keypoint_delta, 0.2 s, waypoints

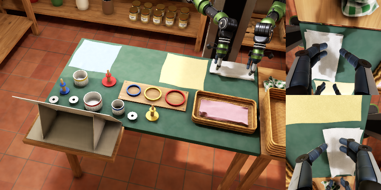R 440 1132 1187, 0 100 0, 22 0 97, 30, tips 0 -24 146, 12 23 146, -12 23 146. L 616 1131 1145, 0 100 0, -22 0 -97, 30, tips 0 24 146, 12 -23 147, -12 -23 147. Base. Camera 1187, 1 76 65, 100 -1 0

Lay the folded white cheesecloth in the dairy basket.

R496504485498500494500500503t500500500i500500500m500501501 L496505486501499504499499495t500500500i500500500m500500500 B500500500
